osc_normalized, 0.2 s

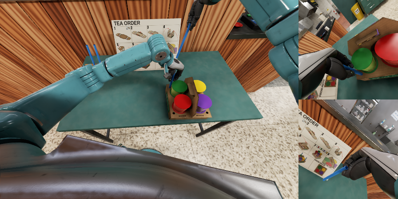R 714 -74 307, 2 10 -99, 98 17 4, 6, tips 15 35 125, 24 57 126, 6 55 125. L 533 -35 129, 4 5 -100, -61 79 1, 6, tips 15 -36 125, 24 -57 126, 7 -56 125. Base. Camera 147 14 534, 50 10 -86, 20 -98 0

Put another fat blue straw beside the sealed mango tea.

[-0.028, -0.281, -0.003, 0.001, 0.019, 0.006, 0.93, 0.000, 0.000, 0.000, 0.000, 0.000, 0.000, 0.000, 0.000, 0.000, 0.000, 0.000, 0.000, 0.000, 0.000, 0.000, 0.82, 0.000, 0.014, 0.001, 0.004, -0.022, 0.004, 0.000, -0.016, 0.001, 0.000, 0.000, 0.000]
